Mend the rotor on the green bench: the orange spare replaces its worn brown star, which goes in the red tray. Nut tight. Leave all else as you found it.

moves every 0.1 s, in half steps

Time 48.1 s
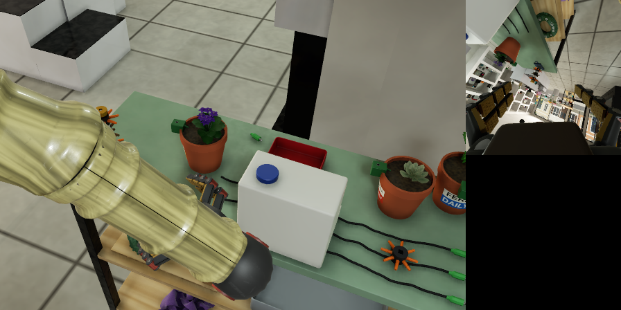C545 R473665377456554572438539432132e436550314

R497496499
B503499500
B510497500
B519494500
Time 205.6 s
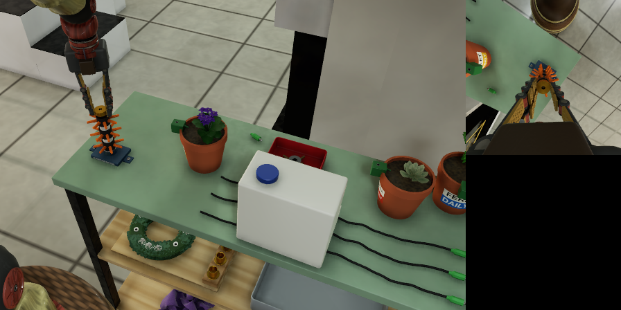C545 R417686479500600500402500482029e414559391

hold
hold
R499496496500500500510
hold
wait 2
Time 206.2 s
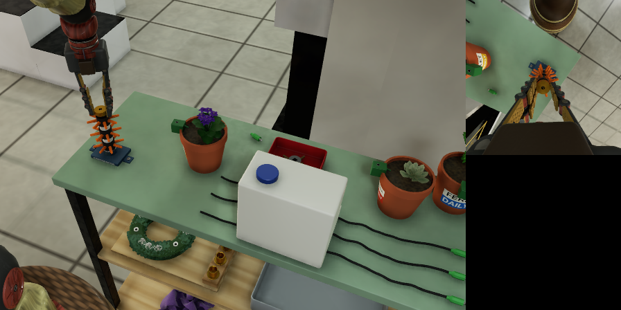C545 R416686479500600500402500482033e414559391

hold
hold
hold
hold
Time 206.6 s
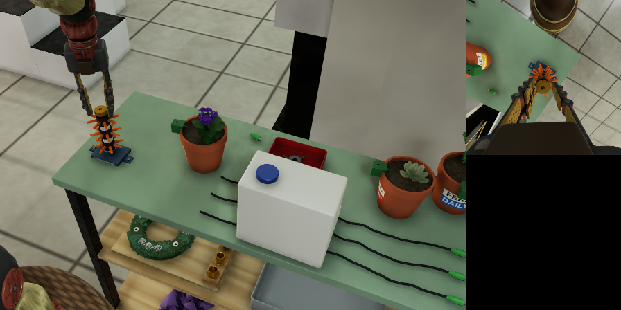C545 R416686479500600500402500482039e414559391

R501496497501488502500
R501496497501466502500
R501496497502440499500
R501496497502414499500
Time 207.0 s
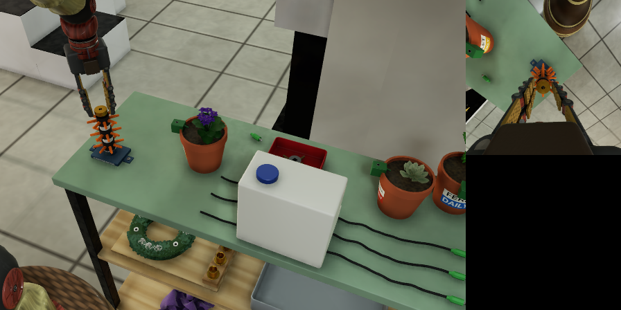C545 R417686479500600500413500450039e414559391

R501496496500398500500
R501496496500394500500
R501496497501394502500
R501496497501394502500
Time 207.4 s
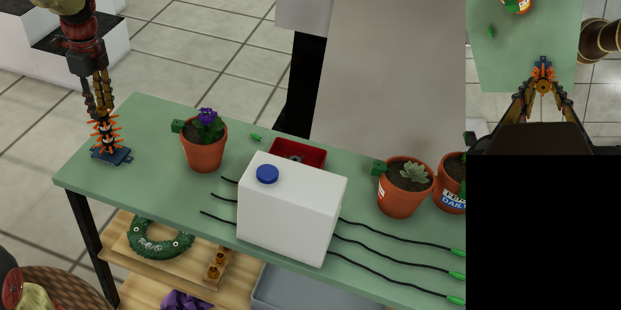C545 R417685479500600500475500403039e414559391

R503496497500394500500
R502496495500394500500
R501496496500394500500
R501498497500394500500
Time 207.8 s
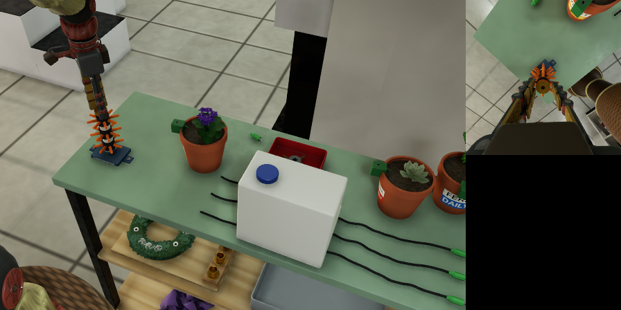C545 R417685479500600500553500415039e414559391

R501498497501392502500
R501496497499392503500
R501496497500394500500
R502496499500394500500
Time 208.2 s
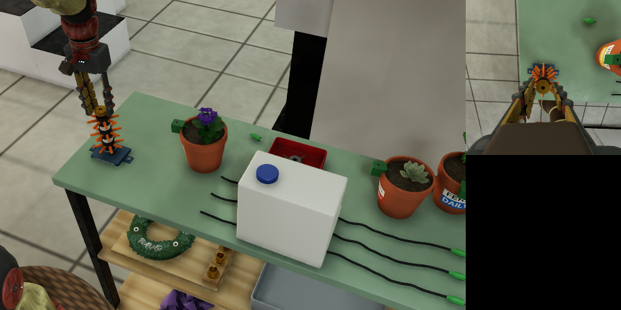C545 R417686479500600500598500480039e414559391

R501496497500394500500
R501496497501394502500
R499496498501394502500
R499496498500394500500
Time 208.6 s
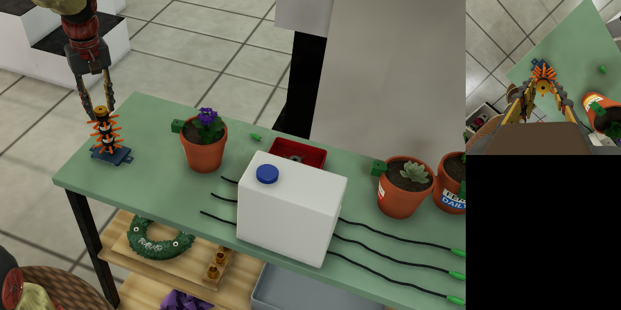C545 R417685480500600500582500557039e415559391

R499496498500394500500
R501498497501394502500
R501496497501394502500
R501496496501394502500
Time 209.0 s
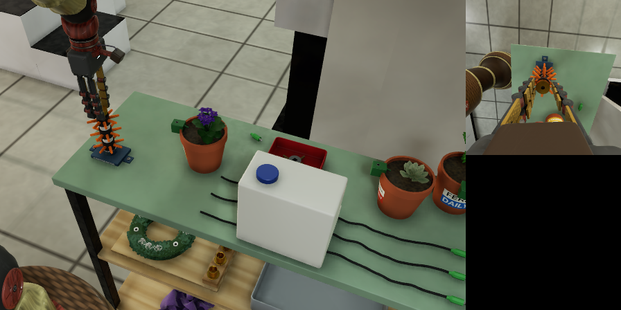C545 R417686480500600500516500599039e415560392

R499496496502394499500
R499496496502394499500
R499496496501394502500
R501496497501392502500
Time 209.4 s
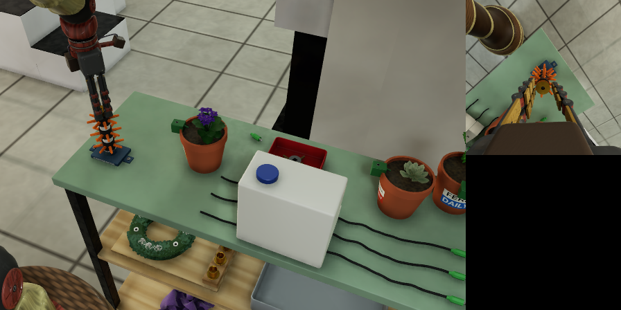C545 R416686479500600500439500580039e414559391

R501496497500392500500
R501496496500394500500
R501496496501418502500
R501496497501462502500
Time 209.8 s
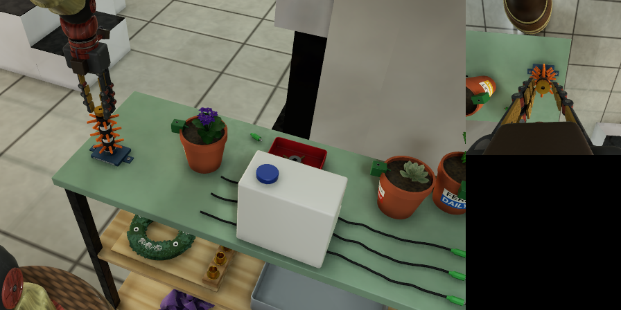C545 R416686479500600500403500525039e414559391

R501496497500490500500
hold
hold
R501496497500502500487
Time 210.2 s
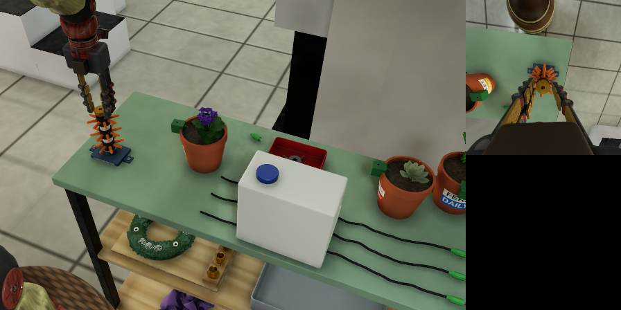C545 R416686479500600500403500523039e414559391

R501496497500500500500
hold
R501496496502504499500
R501496496502522499500
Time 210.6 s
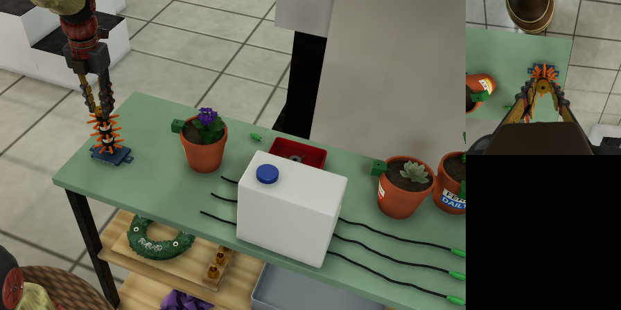C545 R417686480500600500404500526030e414559391

R501496496500546500500
R501496497500574500500
R501496497500596500496
R501496497500606500500
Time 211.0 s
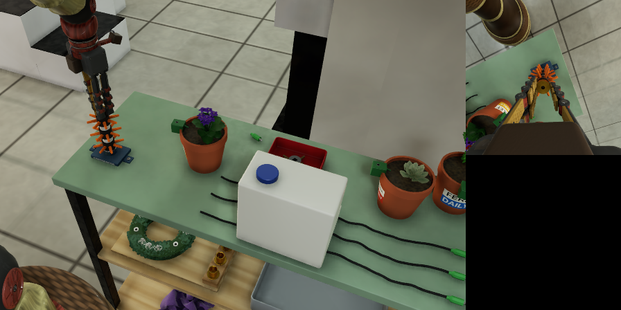C545 R417686480500600500435500576029e414559391

R501496497500606500500
R501496497500606500500
R501496497500608500500
R501496497499608498500
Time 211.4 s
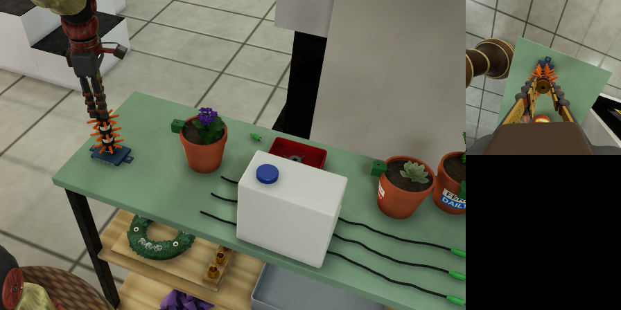C545 R417686480500600500511500599029e414559391

R501496497499606498500
R501496496500606500500
R501496496500606500500
R501496496500606500500
